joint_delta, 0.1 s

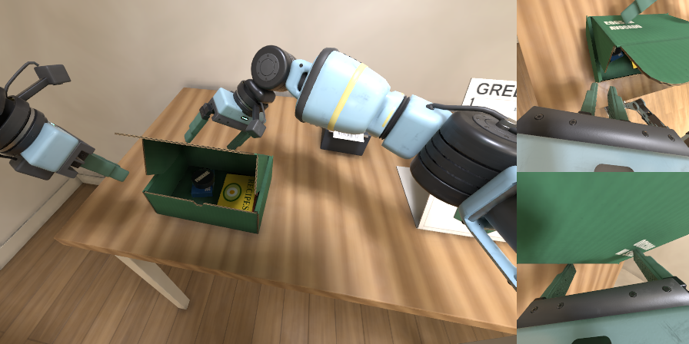R joints 113 7 -81 63 109 -64 25, 588 109 972, -5 66 -75, -41 67 61, 105. L joints 124 71 -81 127 -84 73 24, 453 250 1018, 30 -34 -89, -57 -82 12, 20. Torso joints 394. Base. Head 1 47. Camera 199 1 1296, 68 1 -74, 1 -100 0

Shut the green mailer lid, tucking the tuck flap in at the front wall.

R499499499498499500498500 L478512535459599533232500 T501 B500500500 E501500
